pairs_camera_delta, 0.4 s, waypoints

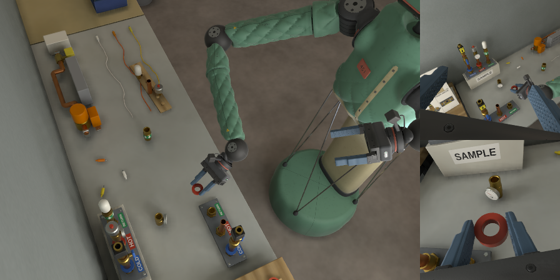R -46 182 1502, -70 70 16, -61 -70 37, 42. L 331 18 1021, -95 15 29, 15 -58 80, 110. Base. Camera 1523, 6 -51 -86

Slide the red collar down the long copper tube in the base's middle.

R: position x=+96 y=+98 z=-78 rotation rx=+0.1 ry=-3.7 rz=-5.9 grip=-10 | L: position x=+0 y=+0 z=+0 rotation rx=-0.1 ry=+0.0 rz=+0.0 | base forward=+0 left=+0 turn_left=+0.0
